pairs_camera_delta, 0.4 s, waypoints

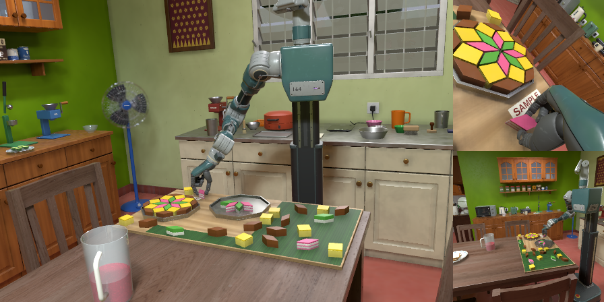R -104 172 1598, 6 97 22, -100 6 4, 12, tips 15 27 124, 15 65 125, 7 43 73, -10 41 65, -22 40 59. Base. Camera 1302, -6 -97 -22

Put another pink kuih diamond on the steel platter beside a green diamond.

position x=+6 y=-25 z=-13 rotation rx=-0.3 ry=-2.4 rz=-0.6 grip=-3 thumb thumb_x=+0 thumb_y=+2 thumb_z=+0 index index_x=+0 index_y=-1 index_z=-1 middle middle_x=+0 middle_y=+0 middle_z=-2 ring ring_x=+0 ring_y=+0 ring_z=-1 little little_x=+0 little_y=+0 little_z=-1 | base forward=+0 left=+0 turn_left=+0.0
